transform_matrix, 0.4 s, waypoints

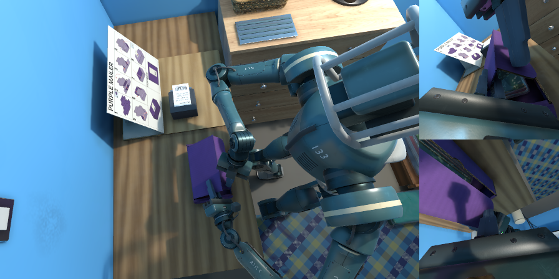R 356 57 938, 24 41 -88, -86 51 0, 0. L 423 44 918, 18 -96 -19, -66 3 -75, 9. Base. Camera 407 212 1822, -1 -35 -94, -99 15 -5
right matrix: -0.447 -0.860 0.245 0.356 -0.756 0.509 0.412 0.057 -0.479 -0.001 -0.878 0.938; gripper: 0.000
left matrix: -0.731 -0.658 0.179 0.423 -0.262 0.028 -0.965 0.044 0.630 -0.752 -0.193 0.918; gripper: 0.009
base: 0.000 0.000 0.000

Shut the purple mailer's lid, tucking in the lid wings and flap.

right matrix: -0.450 -0.860 0.238 0.368 -0.758 0.510 0.407 0.056 -0.472 0.003 -0.882 0.905
left matrix: -0.793 -0.575 0.201 0.416 -0.259 0.020 -0.966 0.044 0.551 -0.818 -0.165 0.908; gripper: 0.001
